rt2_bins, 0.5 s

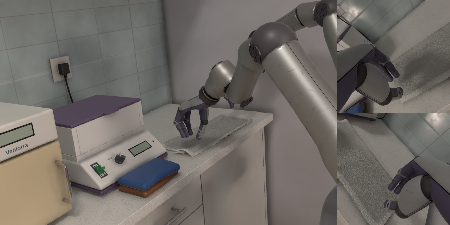R 463 -524 961, 9 1 -100, 99 12 9, 22, tips 17 32 136, 24 71 138, 6 71 137, -14 71 134. L 530 -204 952, 13 -4 -99, -94 30 -14, 22, tips 17 -33 137, 24 -71 138, 6 -71 138, -14 -72 133. Camera 104 892 1368, 40 -87 -27, -91 -39 -10

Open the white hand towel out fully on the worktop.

0 127 128 128 128 128 128 201 128 128 128 128 128 128 128 128 128 128 128 128 130 129 115 129 126 128 202 128 128 128 128 128 128 128 128 128 128 128 128
